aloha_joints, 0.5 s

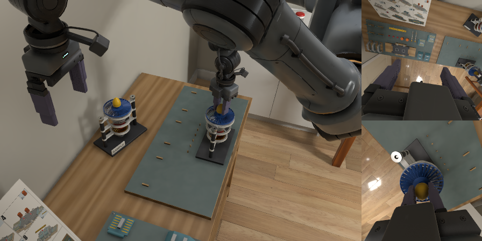R joints 78 44 -108 123 -72 -22 104, 328 -192 216, 0 0 -100, 89 -46 0, 31. L joints 143 30 -145 74 -84 47 115, 540 374 625, 0 0 -100, 0 -100 0, 94. Torso joints 774. Base. Camera 180 779 1042, 22 -70 -68, -95 -32 3
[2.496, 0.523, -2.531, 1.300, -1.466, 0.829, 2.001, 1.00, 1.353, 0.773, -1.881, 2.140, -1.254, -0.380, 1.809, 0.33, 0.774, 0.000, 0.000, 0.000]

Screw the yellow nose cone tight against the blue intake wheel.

[2.496, 0.523, -2.531, 1.298, -1.467, 0.830, 2.000, 1.00, 1.331, 0.777, -1.851, 2.138, -1.275, -0.385, 2.671, 0.49, 0.774, 0.000, 0.000, 0.000]
